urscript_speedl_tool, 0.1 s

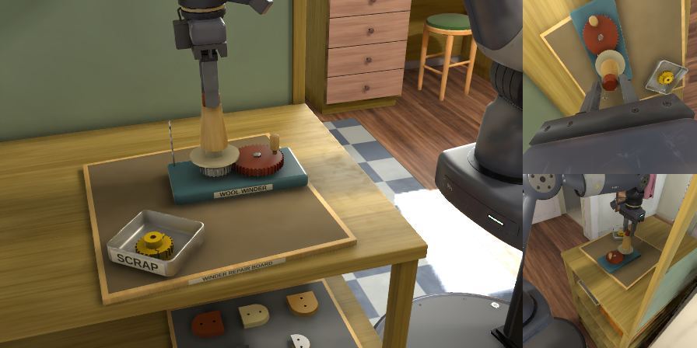R -87 327 820, 1 100 0, 20 0 -98, 36. Base. Camera 499, -1 50 87, 100 2 0

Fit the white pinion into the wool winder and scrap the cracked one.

speedl(in_tool([0.000, -0.001, 0.004, 0.01, 0.01, -2.08]), a=5)
rq_move(171)
set_base([0.000, 0.000, 0.00])
